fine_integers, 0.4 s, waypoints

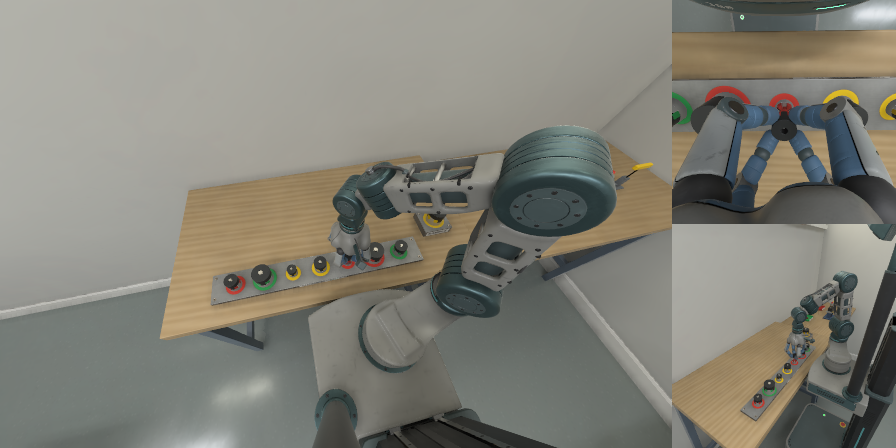R 297 46 72, 0 0 -100, 71 70 0, 24, tips 0 -21 156, 21 0 156, 0 22 156, -22 0 156. Base. Head -12 56. Camera 9 148 685, 54 -12 -83, -21 -98 0
29744,4635,7239,12113,28953,7,2405,0,-2116,15622,2137,0,15630,0,2190,15597,-2156,0,15612,0,0,0,-2149,9792

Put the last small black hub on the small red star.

29728,4619,5825,12111,28967,25,934,0,-1426,15343,842,0,15050,0,1018,15090,-961,0,15092,8,1,1,-2119,9762
